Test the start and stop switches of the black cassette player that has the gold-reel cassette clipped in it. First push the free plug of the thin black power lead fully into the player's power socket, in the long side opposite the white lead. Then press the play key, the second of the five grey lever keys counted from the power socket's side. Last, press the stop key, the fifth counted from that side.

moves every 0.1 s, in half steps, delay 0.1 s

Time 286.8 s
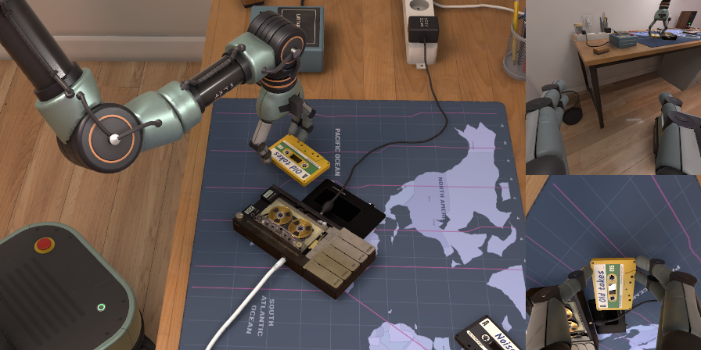C548 R496774513501600502565498576059t500462645i512538646m488538646e433714461 L381766669584528454451505413126t500575645i512426647m488426647e320703632

R487496506500462500500
R485496507500464500500
R487496506500464500500
R487496506500464500500
R487498506500464500500
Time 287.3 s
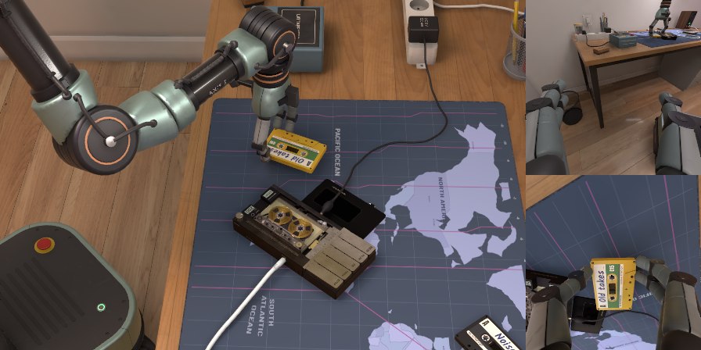C548 R493773515501600502535498594059t500462645i512538646m488538646e432715462 L381766669584528454451505413126t500575645i512426647m488426647e320703632

R487498506500464500500
R488498508500464500500
R487498506500464500500
R487500506500464500500
R487500506500464500500
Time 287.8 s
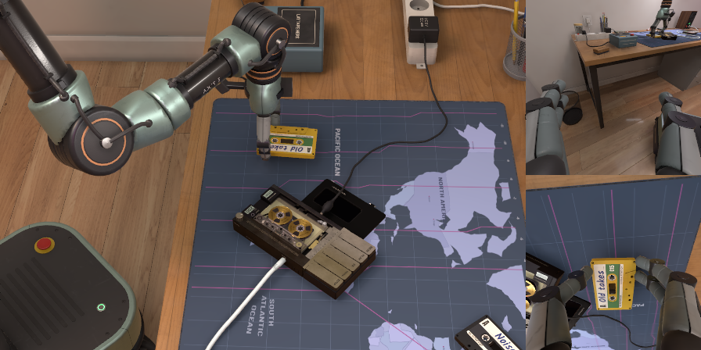C548 R489773517500600502501498600059t500462645i512538646m488538646e430716463 L381766669584528454451505413126t500575645i512426647m488426647e320703632

R487500506500464500500
R487500506500462500500
R487500506500464500500
R487500506500464500500
R487500506500464500500
